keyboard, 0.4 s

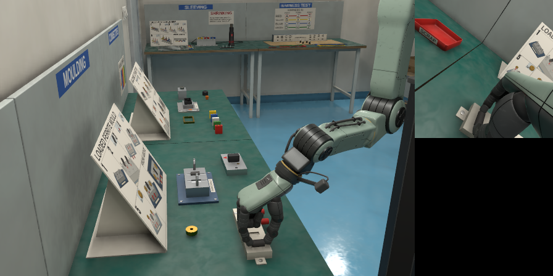R 112 557 795, 0 100 0, -99 0 -11, 12, tips 19 33 148, 21 75 150, 8 52 86, -13 48 76. Base. Camera 597, 0 35 94, 100 1 0

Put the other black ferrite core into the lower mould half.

> r28 x12 thumb 0 3 0 middle 0 0 -6 ring 0 1 -5
